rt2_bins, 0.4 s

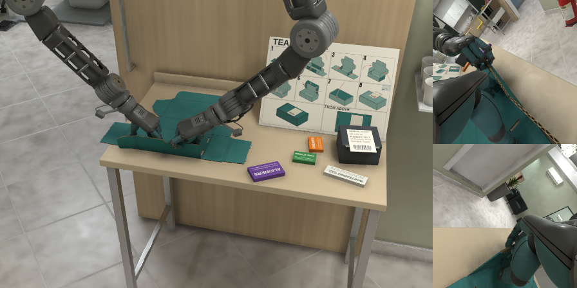R -9 -27 839, 10 42 -90, -72 65 23, 9, tips 14 31 107, 18 66 108, 6 44 70, -10 41 62. L 3 103 814, 22 -1 -98, 2 100 0, 70, tips 14 11 122, 16 -104 124, 6 -44 74, -10 -40 66. Base. Camera -1166 -656 1807, 74 33 -59, 40 -92 -1

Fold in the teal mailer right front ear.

0 132 124 128 127 128 168 215 127 123 129 128 133 128 128 128 128 128 128 128 128 128 128 128 128 128 108 129 128 128 128 128 128 128 128 128 128 128 128 128 128 128
